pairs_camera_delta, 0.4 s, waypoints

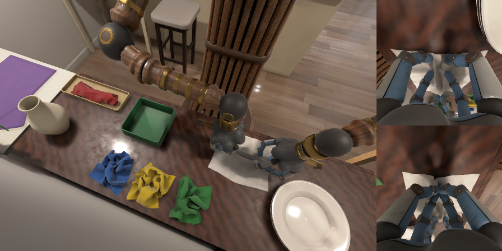R 152 86 746, 9 50 86, 90 -41 14, 3, tips 0 -11 178, 10 -1 178, 2 11 181, -11 -2 181. L 323 151 741, -28 37 89, 40 89 -24, 46, tips 0 33 178, 33 0 179, 0 -32 179, -33 0 178. Base. Camera 745, 2 -47 -88

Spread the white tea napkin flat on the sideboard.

R: position x=+1 y=-1 z=-2 rotation rx=+0.0 ry=+0.2 rz=-0.1 grip=-3 thumb thumb_x=+0 thumb_y=+7 thumb_z=-4 index index_x=-11 index_y=+1 index_z=-7 middle middle_x=-2 middle_y=-17 middle_z=-10 ring ring_x=+17 ring_y=+2 ring_z=-10 | L: position x=+0 y=+1 z=+2 rotation rx=-0.1 ry=+0.0 rz=+0.0 grip=+1 thumb thumb_x=+0 thumb_y=+1 thumb_z=+0 index index_x=+0 index_y=+0 index_z=+0 middle middle_x=+0 middle_y=+0 middle_z=+0 ring ring_x=+0 ring_y=+0 ring_z=+0 | base forward=+0 left=+0 turn_left=+0.0
